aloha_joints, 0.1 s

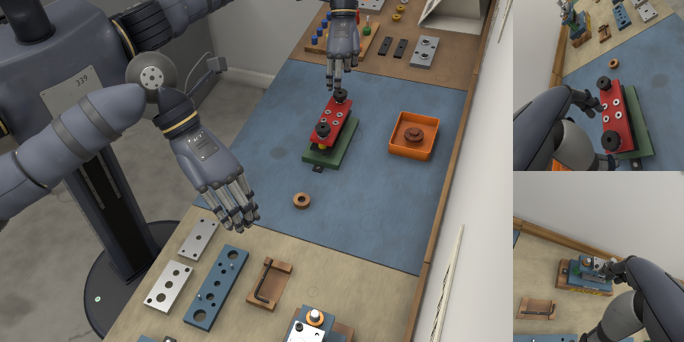R joints 103 10 -76 85 -115 97 -110, 573 37 312, 0 0 -100, 100 0 0, 96, tips 15 -12 123, 21 106 124, 4 106 125, -13 107 122, -28 104 102. L joints 117 102 -106 93 117 -82 -60, 378 529 166, 0 0 -100, -62 79 0, 63, tips 16 -8 125, 24 -86 126, 6 -86 125, -10 -40 60, -22 -40 54. Torso joints 712. Camera 1002 -218 915, -54 40 -74, 68 73 -10
[2.050, 1.785, -1.853, 1.620, 2.037, -1.434, -1.051, 0.66, 0.016, -0.008, 0.125, 0.024, -0.086, 0.126, 0.006, -0.086, 0.125, -0.010, -0.040, 0.060, -0.022, -0.040, 0.054, 1.796, 0.173, -1.318, 1.478, -2.002, 1.693, -1.917, 1.00, 0.015, -0.012, 0.123, 0.021, 0.106, 0.124, 0.004, 0.106, 0.125, -0.013, 0.107, 0.122, -0.028, 0.104, 0.102, 0.712]

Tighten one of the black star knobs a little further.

[2.085, 1.859, -1.803, 1.725, 1.951, -1.417, -0.841, 0.73, 0.016, -0.004, 0.124, 0.024, -0.089, 0.126, 0.006, -0.089, 0.125, -0.010, -0.041, 0.064, -0.021, -0.039, 0.059, 1.796, 0.173, -1.318, 1.478, -2.003, 1.693, -1.917, 1.00, 0.015, -0.012, 0.123, 0.021, 0.106, 0.124, 0.004, 0.106, 0.125, -0.013, 0.107, 0.122, -0.028, 0.104, 0.102, 0.712]
